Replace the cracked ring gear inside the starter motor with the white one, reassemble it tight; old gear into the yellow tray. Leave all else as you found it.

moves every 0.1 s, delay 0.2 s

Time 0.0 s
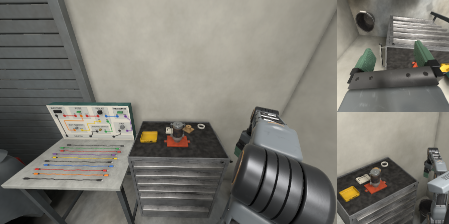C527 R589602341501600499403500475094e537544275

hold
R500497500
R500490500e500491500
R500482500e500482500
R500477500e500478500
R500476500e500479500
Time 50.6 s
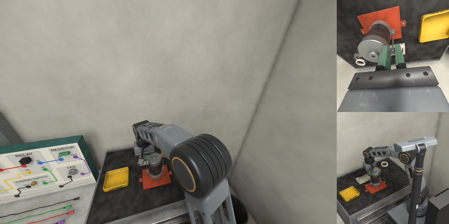C527 R467625354501600500403500475014e513548288

R501500500
hold
R501500500500496500500
R501500500500477500500
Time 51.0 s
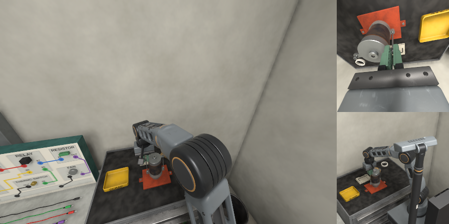C527 R467625354500600500403500475007e513548288

R501500500500457500500
R501500500500447500500
R501500500500445500500
R501500500500444500500
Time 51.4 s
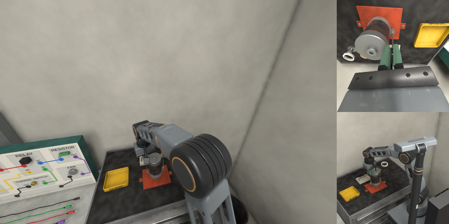C527 R467625354500600500416500445007e513548288

R501500500500444500500
R501500500500444500500
R501500500500444500500
R501500500500444500500
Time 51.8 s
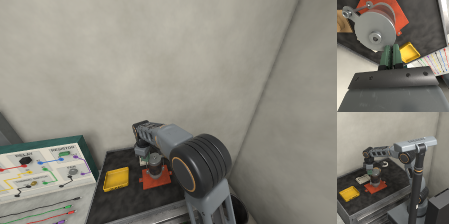C527 R467625354501600500483500402007e513548288

R501500500500444500500
R501500500500444501500
R501500500500444501500
R501500500500445500500
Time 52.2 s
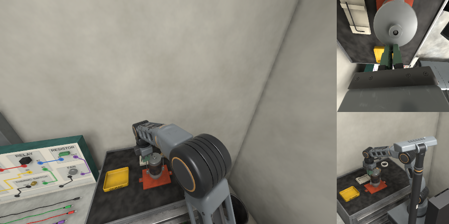C527 R467625353501600500560499420007e513548288

R501500501500444500500
R501500501500445500500
R501500501500449500500
R501500501500467500500
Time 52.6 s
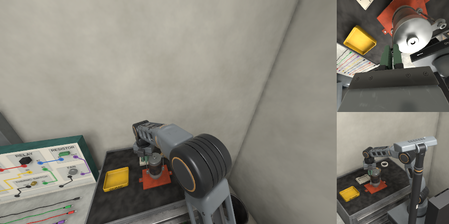C527 R467625353501600499599499490007e513548288

hold
R501500500500498500500
hold
R501500500500500500510
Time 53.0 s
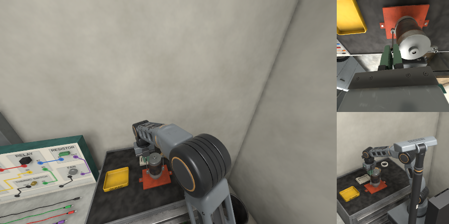C527 R467625354501600499592499538007e512548288

R501500500500501500506
hold
hold
hold
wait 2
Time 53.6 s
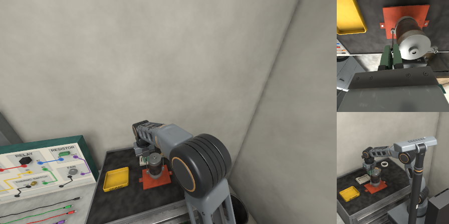C527 R467625353501600499592499539007e513548288

hold
R500500500500504500500
R500500500500523500500
R500500500500544500500
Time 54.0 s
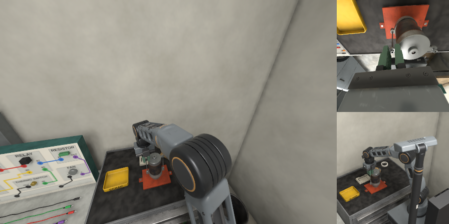C527 R467625353501600499592499538013e513548288

R500500500500554500500
R500500500500556500500
R500500500500557499500
R500500501500556499500
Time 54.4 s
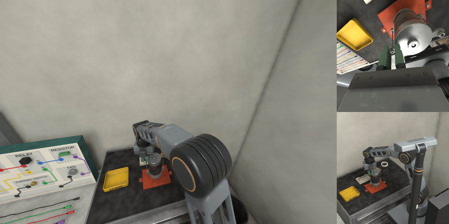C527 R467625353501600499599499486013e513548288

R500500501500556499500
R500500500500556500500
R500500499500557500500
R500500500500557499500
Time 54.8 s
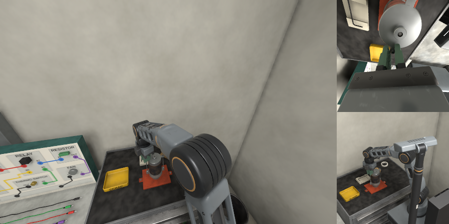C527 R467625354501600500556499417013e513548288

R500500500500556499500
R500500500500556500500
R500500500500556500500
R500500500500556500500
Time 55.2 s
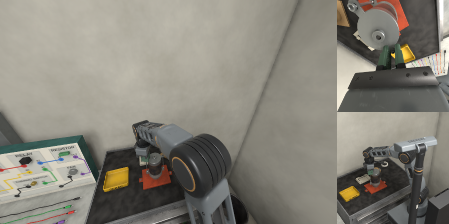C527 R467625353501600500476500403013e513548288

R500500500500556499500
R500500500500557499500
R500500500500556500500
R500500500500555500500
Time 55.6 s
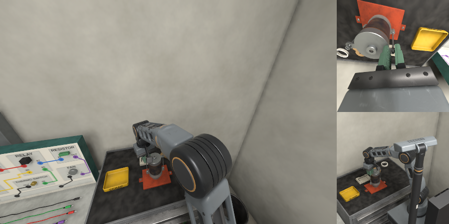C527 R467625353501600500412501452013e513548288

R500500500500556500500
R500500500500557500500
R500500500500557500500
R501500500500556500500
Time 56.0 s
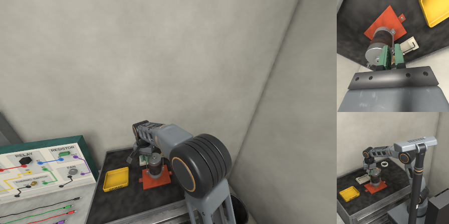C527 R467625353501600500405501533013e512548288

R500500500500556499500
R500500500500556499500
R500500500500556500500
R500500500500556500500
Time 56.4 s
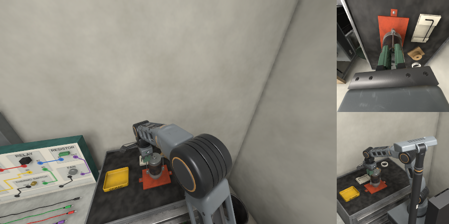C527 R467625353501600500461501592013e512548288

R500500500500556500500
R500500500500553499487
R500500500500535500500
R500500500500515500500
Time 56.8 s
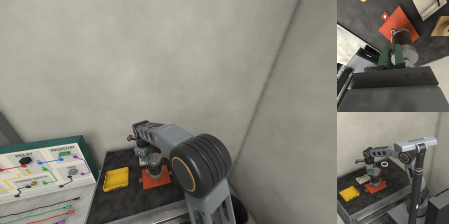C527 R467625353501600500541500591013e513548288

R500500500500502500500
R500500500500494500500
R501500501500475500500
R501500501500455500500
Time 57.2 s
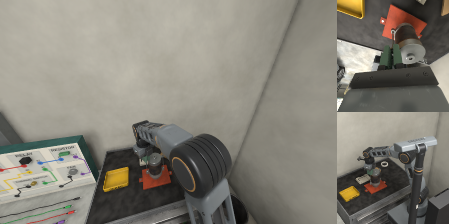C527 R467625353501600500568500573008e513548288

R500500500500446500500
R500500500500445501500
R500500500500444501500
R500500500500444500500
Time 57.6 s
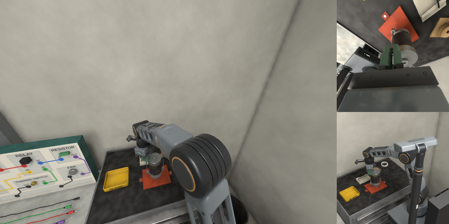C527 R467625353501600500519500598007e512548288

R500500500500444500500
R500500500500444500500
R501500500500445501500
R501500500500444501500
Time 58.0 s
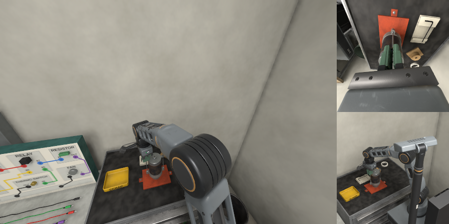C527 R467625354501600500440501580007e512548288

R501500500500444500500
R501500500500444500500
R501500500500445500500
R501500500500444500500
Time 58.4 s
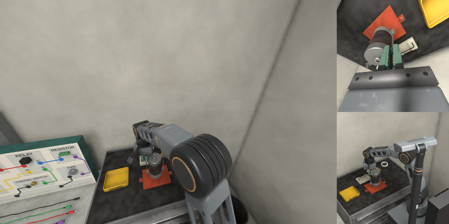C527 R467625354500600500400500510007e513548288

R501500500500444500500
R501500500500444500500
R501500500500444500500
R501500500500444500500
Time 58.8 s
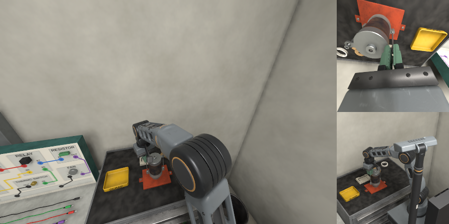C527 R467625354501600500425500434007e513548288

R501500500500444500500
R501500500500445500500
R501500500500444500500
R501500500500443501500
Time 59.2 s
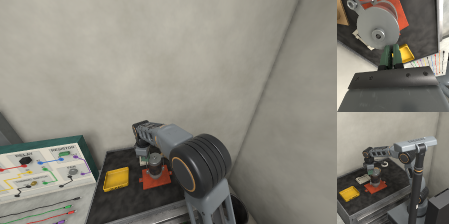C527 R467625354501600500499500400007e513548288

R501500500500444501500
R501500500500444500500
R501500501500444500500
R501500501500444500500
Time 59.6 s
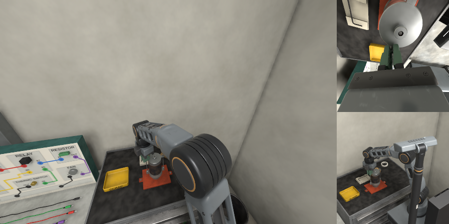C527 R467625353500600499573499431007e513548288

R501500501500445500500
R501500501501448501510
R501500501500465501506
R501500501500485500500
